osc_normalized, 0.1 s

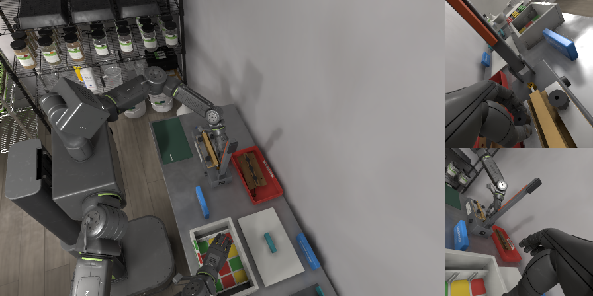R 364 -340 1042, 31 33 -89, 61 65 45, 81, tips 13 -11 103, 18 89 104, 3 89 105, -11 90 102, -24 88 86. L 548 91 934, 0 2 -100, -17 99 2, 17, tips 14 -26 104, 20 -54 105, 6 -56 105, -9 -35 47, -18 -34 43. Base. Camera 233 -575 1978, 26 54 -80, 93 -35 7

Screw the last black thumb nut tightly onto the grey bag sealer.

[0.000, 0.000, 0.000, 0.000, 0.000, 0.000, -1.00, 0.000, 0.000, 0.000, 0.000, 0.000, 0.000, 0.000, 0.000, 0.000, 0.000, 0.000, 0.000, 0.000, 0.000, 0.000, -0.003, -0.001, 0.000, -0.010, -0.001, -0.325, 0.96, -0.005, 0.018, 0.012, 0.008, -0.009, 0.006, 0.001, -0.003, 0.006, 0.000, 0.000, 0.000, 0.000, 0.000, 0.000, 0.000, 0.000, 0.000]
